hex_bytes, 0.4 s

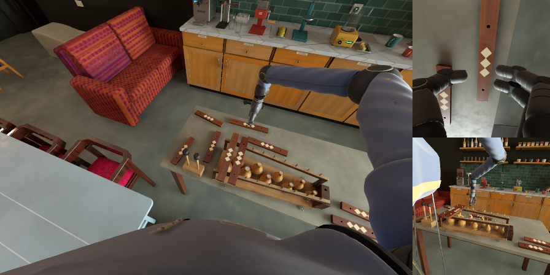R 319 837 743, -1 100 0, 36 1 93, 50, tips 0 -37 160, 15 35 161, -15 35 161. Base. Camera 929, 0 82 57, 100 0 0

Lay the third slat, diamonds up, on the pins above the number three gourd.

7F6885A4D800800800ACE800800800800800800800800800800800800
